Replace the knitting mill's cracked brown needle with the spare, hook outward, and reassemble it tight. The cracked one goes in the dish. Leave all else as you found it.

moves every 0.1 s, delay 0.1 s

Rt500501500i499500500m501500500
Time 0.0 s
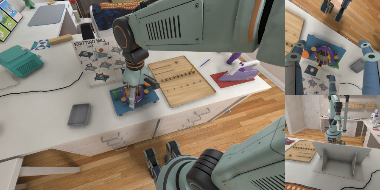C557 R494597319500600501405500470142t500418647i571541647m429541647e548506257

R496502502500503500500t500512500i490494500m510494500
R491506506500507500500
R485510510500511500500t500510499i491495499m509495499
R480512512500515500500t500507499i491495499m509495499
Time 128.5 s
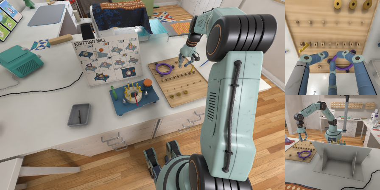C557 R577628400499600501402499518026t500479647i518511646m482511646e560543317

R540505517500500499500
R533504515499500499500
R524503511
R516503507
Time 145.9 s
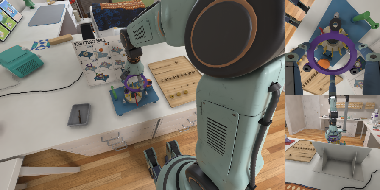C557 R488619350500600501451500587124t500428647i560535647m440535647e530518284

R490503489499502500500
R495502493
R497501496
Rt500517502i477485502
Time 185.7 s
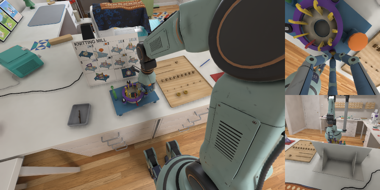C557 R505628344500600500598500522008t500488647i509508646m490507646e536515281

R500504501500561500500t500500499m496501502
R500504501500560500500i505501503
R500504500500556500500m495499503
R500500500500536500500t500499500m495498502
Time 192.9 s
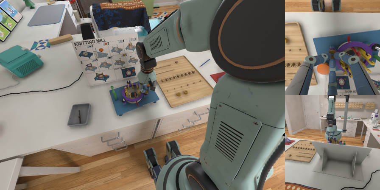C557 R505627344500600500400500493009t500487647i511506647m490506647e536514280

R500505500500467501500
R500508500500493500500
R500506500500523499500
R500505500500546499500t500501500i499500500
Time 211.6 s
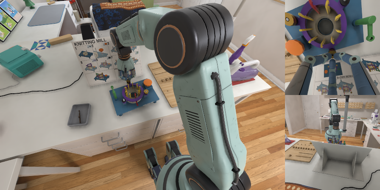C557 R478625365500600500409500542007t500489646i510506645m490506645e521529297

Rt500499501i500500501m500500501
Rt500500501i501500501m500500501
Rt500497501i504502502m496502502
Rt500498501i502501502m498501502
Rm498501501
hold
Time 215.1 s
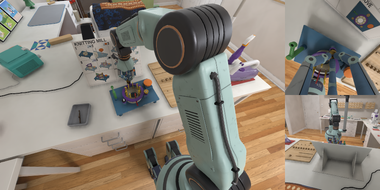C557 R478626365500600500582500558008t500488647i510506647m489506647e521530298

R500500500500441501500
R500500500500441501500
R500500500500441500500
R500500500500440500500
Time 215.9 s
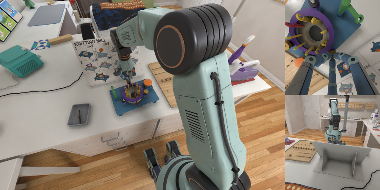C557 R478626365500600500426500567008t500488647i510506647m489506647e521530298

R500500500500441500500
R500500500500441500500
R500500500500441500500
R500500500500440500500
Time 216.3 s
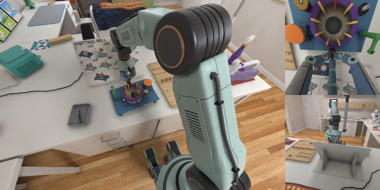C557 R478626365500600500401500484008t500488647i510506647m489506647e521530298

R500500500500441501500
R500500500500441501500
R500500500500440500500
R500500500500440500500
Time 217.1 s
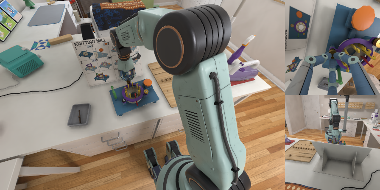C557 R477626365501600500530500405008t500488647i510506647m489506647e521530298

hold
R500505500
hold
Rm501500500
R500505500500505499500i501500500
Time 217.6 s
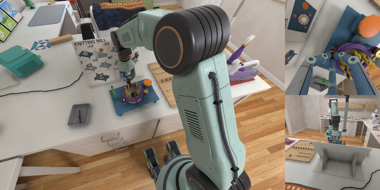C557 R477627365500600500535500406008t500488647i510506646m489506647e521530298

R500505500500526499500t500501500
R500504500500548500500
R500504500500558500500i500501501m500500501
R500504500500561499500
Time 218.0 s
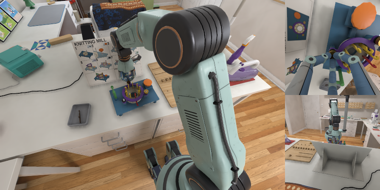C557 R477627365500600500489500401008t500487647i511505646m490506646e521530298

R500504500499560499500i500502501m499500501
R500504500499561500500
R500504500500561500500t500502499
R500504500500561499500i500503501
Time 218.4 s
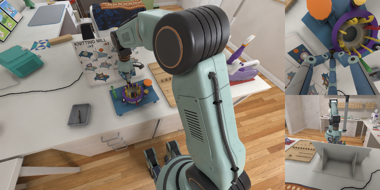C557 R477627365500600500415500447007t500487647i511505646m491506646e521530298

R500504500499560499500m498500501
R500504500499560500500t500502498
R500504499500560500500i500504501
R500504499500561499500
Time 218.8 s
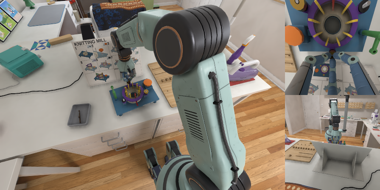C557 R478627365500600500405499532007t500487647i510505646m490506646e521530298

R499504500499561499500i500504502
R499504500499561500500t500501500m498500501
R500504500500561500500t500499501i501503502
R500505500500561500500
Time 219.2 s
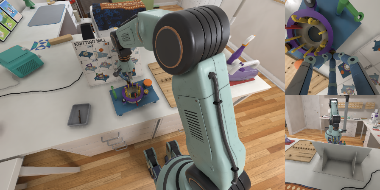C557 R477627365500600501477499597006t500489646i509505646m490506646e521530298

R500505500499561500500i503504502
R500505500499561500500
R500505500499561499500m498499502
R500505500499560499500i504504502
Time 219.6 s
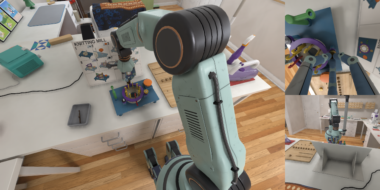C557 R477627365500600500553500585007t500488646i509506646m490506646e520530298

R500505500500560500500
R499505500500561500500
R499505500500561500500m497499501
R499505500500561500500i504504501
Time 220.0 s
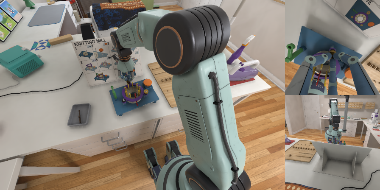C557 R478627365500600500600500501007t500488646i509507647m491507647e520530298

R499505500500561500500m496499501
R499504500500557500500i504503502
R499500501500536500500
R500496501500509500500
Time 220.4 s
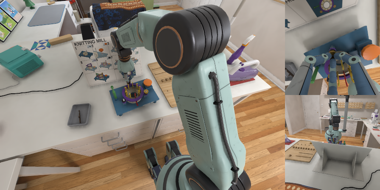C557 R478627365500600500576500435008t500488646i511507646m490507646e521530298

R500495500500479500500i503501502m498499501
R500497500500454500500i499498499m501500499
R500499500500443500500m502500499
R500500500500440500500i497498498m502501499
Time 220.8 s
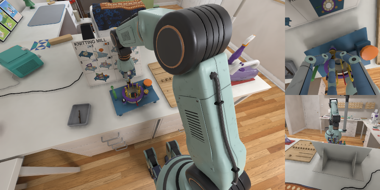C557 R478626365500600500596500472011t500488646i513508648m488505647e521530298

R500500500500441500500
R500500500500441501500i499499500
R500500500500441501500
R500500500500441500500
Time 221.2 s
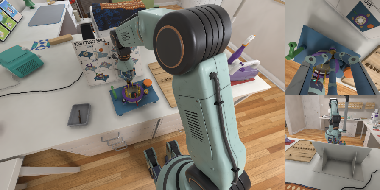C557 R478626365500600500575500566009t500488646i511506647m489506647e521530298

R500500500500440500500
R500500500500440500500
R500500500500440500500
R500500500500440500500
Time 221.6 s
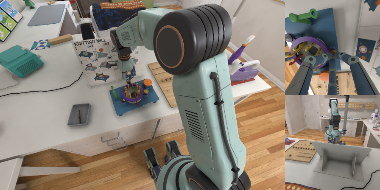C557 R478626365500600500507500600008t500488646i511506647m489506647e521530298

R500501500500441501500
R500500500500441501500
R500500500500440500500
R500500500500441500500
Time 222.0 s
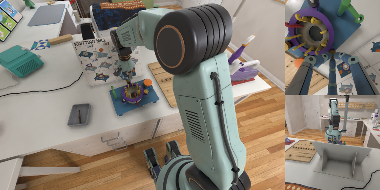C557 R478626365500600500426499567008t500488646i511506647m489506647e521530298

R500500500500441500500
R500500500500440500500
R500500500500440500500
R500500500500440500500
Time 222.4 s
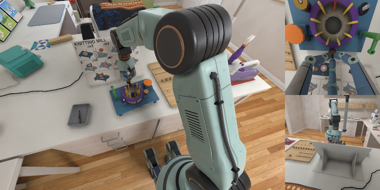C557 R478626365500600500401500484008t500488646i511506647m489506647e521530298

R500500500500441500500
R500500500500440501500
R500500500500441501500
R500500500500440500500
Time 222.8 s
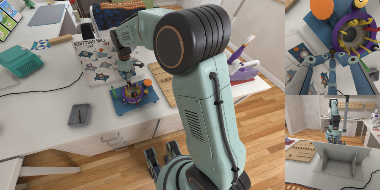C557 R478626365500600500451500413008t500488646i511506647m489506647e521530298

R500500500501441500500
R500501500500445501500
R500505500500466500500
R500509500500488500500
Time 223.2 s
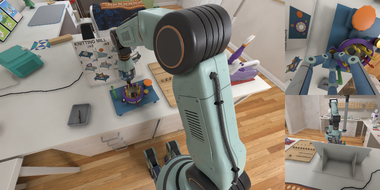C557 R478626365500600500530500405008t500488646i511506647m489506647e521530298

R500507500
hold
Rm501500500
hold
R500505500500504500500
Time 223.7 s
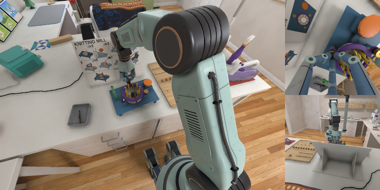C557 R477627365500600500535500406008t500488646i511506646m489506646e520530298

R500505500500525500500
R500505500500548500500
R500505500500559500500
R500505500499561499500
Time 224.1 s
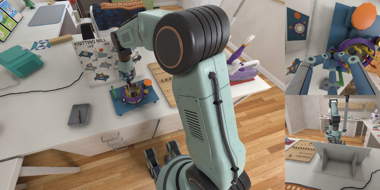C557 R478628365500600501478500402008t500487647i511505646m490506646e521530298

R500504500499561499500i499501501
R499504500500560499500t500501500i499502501m500500501
R500504500500560500500
R500505500500561500500t500502500i499503501
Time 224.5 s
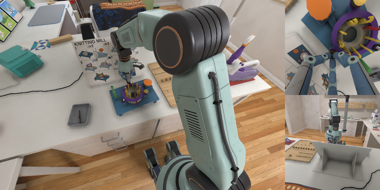C557 R477627365500600500416500446008t500487647i511504646m490506646e521530298

R500505500500562499500
R499505500499561499500
R499505500499561500500i500504501
R500505500500561500500t500502499
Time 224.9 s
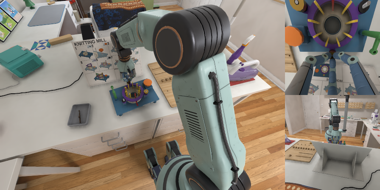C557 R477627365500600500405500532007t500487647i510504647m490506647e520530298

R500505500500561499500
R499505500499561500500i500504501m499499501
R499505501499561500500t500502499i500504501
R500505500499561500500
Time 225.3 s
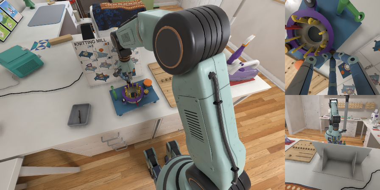C557 R478628365500600500467500594007t500487647i510506646m490506647e520530298

R499505500500561500500t500503498i501504501
R499505500500561499500
R499505500499561500500
R499505500499561500500m498499501
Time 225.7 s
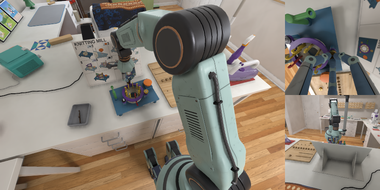C557 R478628365500600500553499585007t500488647i509507646m490506647e520530298

R500505500500561500500t500501500
R499505500500561500500t500499501i502502501
R499505500500560500500t500498501
R499505501500561500500
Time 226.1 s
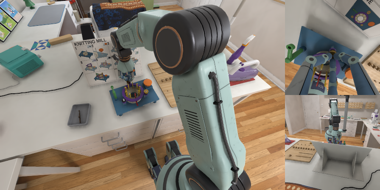C557 R478628365500600500600500501007t500489646i510507646m491507646e520530298

R499505501500561500500i502502501m497498501
R500504500500557500500
R500500500500536500500i503501502
R499496501500510500500
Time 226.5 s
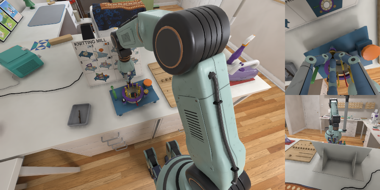C557 R478628365500600500576500435007t500488646i510507646m490506646e521530298

R499495501500480500500
R500497500500458500500i500499499m501501499
R500499500500448500500i499498499
R500500500500446500500
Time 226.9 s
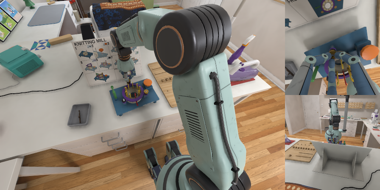C557 R478626365500600500595500467009t500488647i512507647m489505647e521530298

R500500500500446500500i499499499
R500500500500446501500
R500500500500446501500
R500500500500445500500
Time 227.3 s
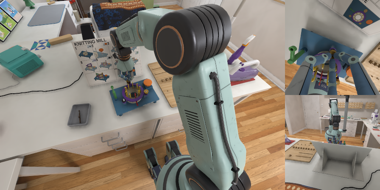C557 R478626365500600500583500556008t500488647i510506646m489505646e521530298

R500500500500446500500
R500501500500446500500
R500501500500445500500
R500500500500445500500
